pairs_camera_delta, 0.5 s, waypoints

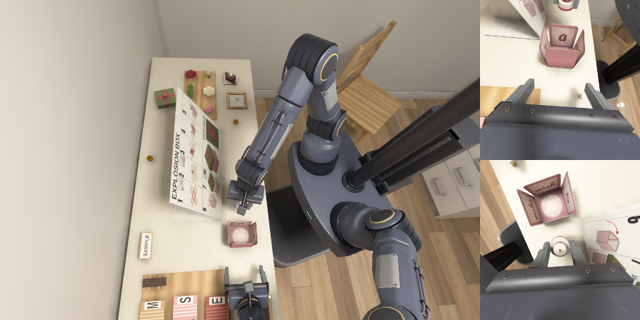R 8 159 841, -12 58 81, -98 -18 -1, 39. L 14 364 781, -9 -32 94, 100 0 10, 102. Base. Camera 923, 9 -44 -89

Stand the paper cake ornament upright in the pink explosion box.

R: position x=+3 y=+82 z=-39 rotation rx=+0.6 ry=-5.4 rz=-10.6 grip=-1 | L: position x=+0 y=+0 z=+0 rotation rx=+0.0 ry=-0.1 rz=+0.0 | base forward=+0 left=+0 turn_left=+0.0
